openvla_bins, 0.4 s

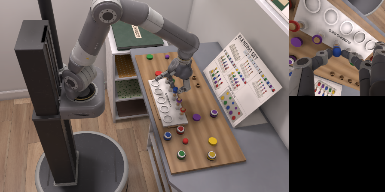R 158 -42 1401, -9 66 75, -67 -60 44, 21, tips 0 -23 174, 30 105 172, 0 21 178, -30 95 176. Base. Camera 1098, 7 -68 -73

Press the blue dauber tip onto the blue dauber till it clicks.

129 125 125 128 128 128 55 128 122 129 128 134 124 128 135 129 128 139 123 128 128 128
